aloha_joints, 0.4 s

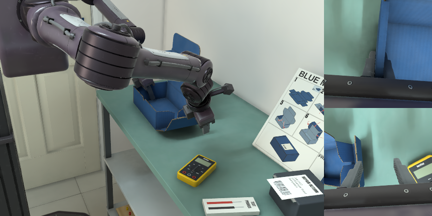R joints 97 86 -117 114 -37 4 124, 480 -298 973, 42 41 -81, -3 -88 -46, 60. L joints 86 32 -118 101 -51 -29 152, 503 119 870, 39 -1 -92, -4 -100 0, 9. Torso joints 800. Base. Camera -38 -1012 1470, 41 78 -46, 89 -45 4
[1.505, 0.564, -2.054, 1.768, -0.887, -0.512, 2.652, 0.09, 1.695, 1.493, -2.043, 1.983, -0.650, 0.071, 2.159, 0.54, 0.800, 0.000, 0.000, 0.000]

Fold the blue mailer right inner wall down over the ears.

[1.491, 0.561, -2.067, 1.763, -0.853, -0.543, 2.641, 0.07, 1.682, 1.485, -2.046, 1.975, -0.634, 0.069, 2.156, 0.54, 0.800, 0.000, 0.000, 0.000]
